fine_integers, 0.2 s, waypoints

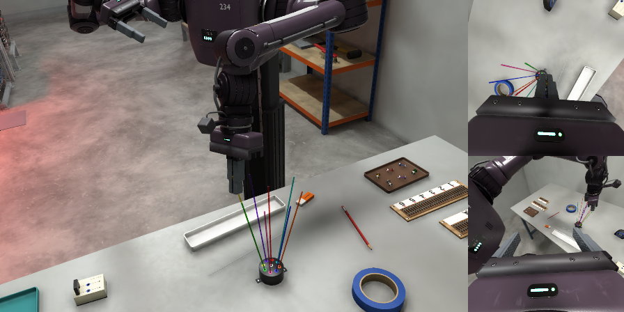R 393 -35 497, -18 86 -48, 98 20 -2, 110. L 620 343 265, 32 11 -94, -19 -97 -18, 2. Camera 1180 724 793, -69 -47 -55, -52 85 -7
39321,-3482,49748,-13888,-16825,-8019,11000,62028,34313,26535,-29387,3186,-4588,177

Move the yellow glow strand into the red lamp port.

39323,-3515,49748,-13888,-16826,-8031,11000,57678,37532,27171,-29834,3162,-6844,0
